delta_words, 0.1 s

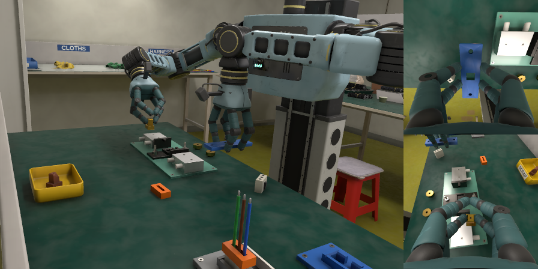R -130 217 955, 32 63 -71, -91 0 -42, 0, tips 19 -8 130, 19 5 130, -19 13 131, -19 -14 131. L 75 222 756, 0 100 0, -51 0 86, 28, tips 18 22 131, 19 -22 131, -19 -22 131, -19 22 130. Base. Camera 319, 2 27 96, 100 -6 0

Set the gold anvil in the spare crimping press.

R right 48 down 3 near 42 ccw 4t500501500i500496498m500496499r500504498 L up 1 close 15t500485495i500526489m500524490r500477491 B500500500
